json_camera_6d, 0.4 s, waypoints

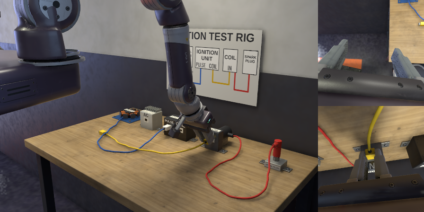R 156 104 1006, 41 65 64, -74 -18 65, 19. L -552 -174 1111, 35 53 77, 65 46 -61, 94. Base. Camera 437, -1 -96 -28
{"right": {"position": [0.156, 0.104, 1.006], "rotation": [-0.539, 0.739, -0.405, -0.735, -0.178, 0.654], "gripper": 0.019}, "left": {"position": [-0.552, -0.174, 1.111], "rotation": [0.677, -0.712, 0.186, 0.649, 0.457, -0.609], "gripper": 0.094}, "base": [0.000, 0.000, 0.000]}

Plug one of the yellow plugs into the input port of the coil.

{"right": {"position": [0.172, 0.098, 1.022], "rotation": [-0.522, 0.768, -0.372, -0.735, -0.183, 0.653], "gripper": 0.000}, "left": {"position": [-0.553, -0.174, 1.110], "rotation": [0.676, -0.713, 0.186, 0.649, 0.457, -0.609], "gripper": 0.094}, "base": [0.000, 0.000, 0.000]}
